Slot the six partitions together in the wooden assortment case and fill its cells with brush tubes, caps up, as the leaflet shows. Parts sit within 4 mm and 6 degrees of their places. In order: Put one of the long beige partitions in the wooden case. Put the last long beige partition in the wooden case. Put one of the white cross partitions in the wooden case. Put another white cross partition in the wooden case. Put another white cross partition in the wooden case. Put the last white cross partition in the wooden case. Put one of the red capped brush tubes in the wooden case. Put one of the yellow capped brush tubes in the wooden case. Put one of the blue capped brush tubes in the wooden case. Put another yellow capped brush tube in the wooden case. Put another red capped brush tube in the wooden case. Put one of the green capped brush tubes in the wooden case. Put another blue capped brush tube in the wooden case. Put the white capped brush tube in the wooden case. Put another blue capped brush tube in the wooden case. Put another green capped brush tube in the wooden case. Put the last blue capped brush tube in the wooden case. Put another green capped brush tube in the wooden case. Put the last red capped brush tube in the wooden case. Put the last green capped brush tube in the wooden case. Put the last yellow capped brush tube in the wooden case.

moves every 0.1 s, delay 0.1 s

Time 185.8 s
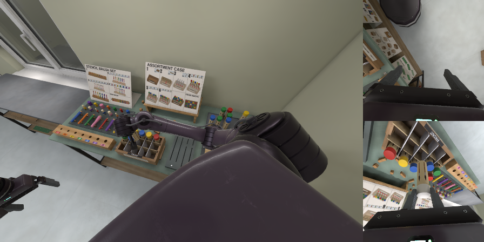C554 R432644340472583549414500450035e535615309 L362645260500600500425500434110e382548194 E459554

hold
hold
R502507501
R502517501e501494510
R502530500e503490516
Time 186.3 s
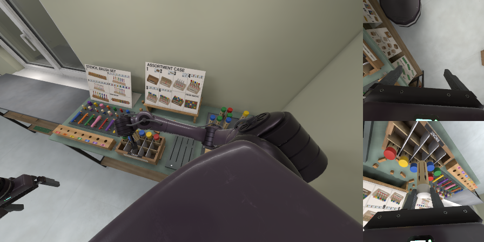C554 R432645340472583549414500450035e536615310 L362645260500600500425500434110e381548194 E459554

R502540500499500500500e503489517
R503547500
R502548500
R502542500500500501500
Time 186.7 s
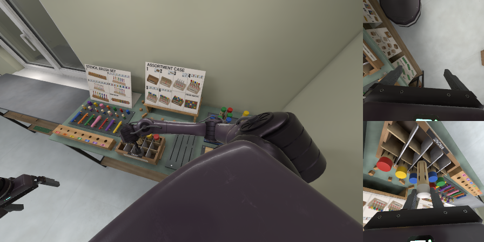C554 R433662340472583548413500450035e537610316 L362645260500600500425500434110e381548194 E459554

R502533499
R502521499
R501511499
R501505499
